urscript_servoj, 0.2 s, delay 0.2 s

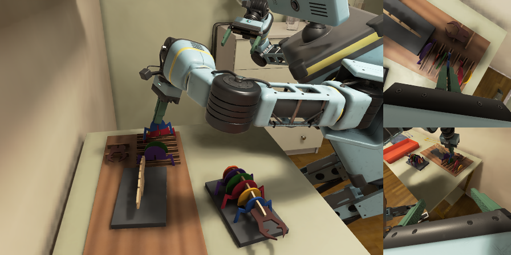R joints 89 57 -7 138 -72 85 0, 382 -186 268, 32 73 -60, 94 -31 13, 110. L joints 135 34 -90 96 79 -97 -84, 600 196 124, 26 19 -94, 59 -81 0, 4. Torso joints 268. Base. Camera 369 927 519, 15 -86 -49, -98 -17 1
servoj([1.5567, 0.9883, -0.1264, 2.4114, -1.2526, 1.4855, 0.0011]) # right
rq_move(0) # right
servoj([2.3516, 0.5924, -1.5637, 1.6725, 1.3811, -1.6970, -1.4645]) # left
rq_move(245) # left
set_torso([0.268])
set_base([0.000, 0.000, 0.0000])

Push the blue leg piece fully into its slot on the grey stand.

servoj([1.5582, 0.9881, -0.1275, 2.4115, -1.2529, 1.4859, 0.0020]) # right
servoj([2.3872, 0.8471, -1.5550, 1.7706, 1.4043, -1.6475, -1.7643]) # left
rq_move(255) # left
set_base([0.000, 0.000, -0.0003])
